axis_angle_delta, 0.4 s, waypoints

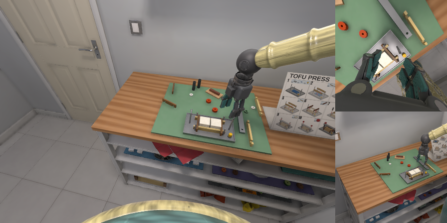R 651 -260 163, 1 1 -100, -93 -36 -1, 59. Base. Camera 132 3 641, 71 3 -70, 5 -100 0

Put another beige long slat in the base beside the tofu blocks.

position: -1.4 -8.4 -0.1; rotation: -0.02 -0.01 1.00 35.4
base: 0.0 0.0 0.0
